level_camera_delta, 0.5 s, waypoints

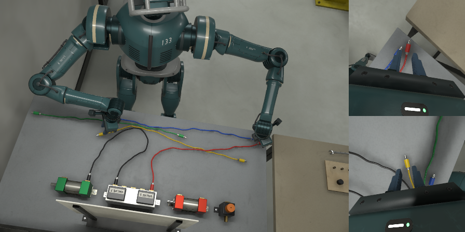R -196 1280 521, -32 94 -9, -29 0 96, 27. L 558 1280 498, 33 94 11, 33 0 -94, 27. Base. Camera 1343, 9 90 42, 99 -10 0

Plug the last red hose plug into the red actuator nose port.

L527541505500502500494 B500500500
